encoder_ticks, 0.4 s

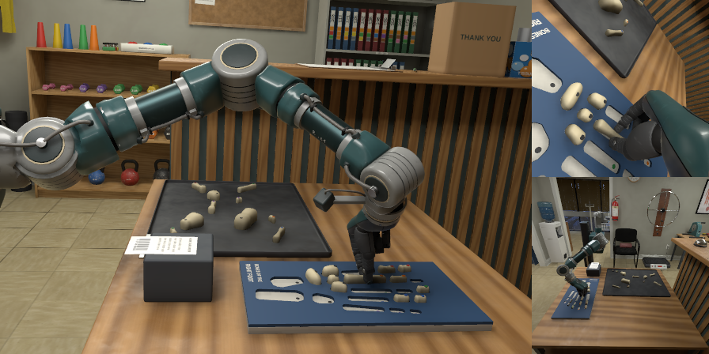R joints 151 61 67 79 -97 -88 -148, 11 -696 34, -5 -15 -99, 100 0 -5, 0, tips 15 36 125, 16 58 126, 6 44 66, -10 41 59, -21 40 54. Torso joints 503. Base. Camera -770 -388 413, 96 -15 -26, -14 -99 6
3763,2737,2805,2952,945,1043,360,0,15,36,125,16,58,126,6,44,66,-10,41,59,-21,40,54,503,0,0,2048

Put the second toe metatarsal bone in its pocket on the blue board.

3762,2739,2807,2952,946,1045,359,5,15,33,125,15,63,125,6,44,68,-10,41,60,-21,40,54,503,0,0,2048
